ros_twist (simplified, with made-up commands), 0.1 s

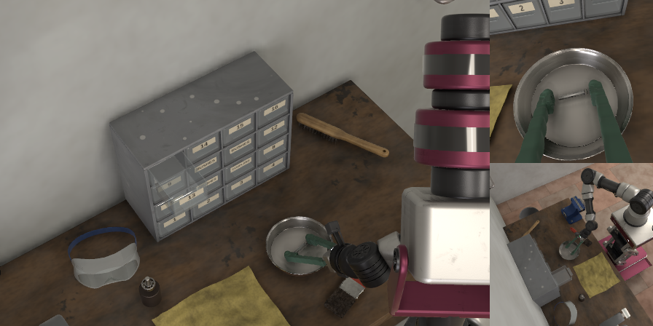R 511 -88 31, 75 10 -66, 14 -99 0, 54. Camera -264 580 1702, 51 -33 -80, -56 -83 -1

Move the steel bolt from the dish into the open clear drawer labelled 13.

twist: {linear: {x: 0.000, y: 0.000, z: 0.000}, angular: {x: 0.00, y: 0.00, z: 0.00}}
gripper: {position: 0.054}
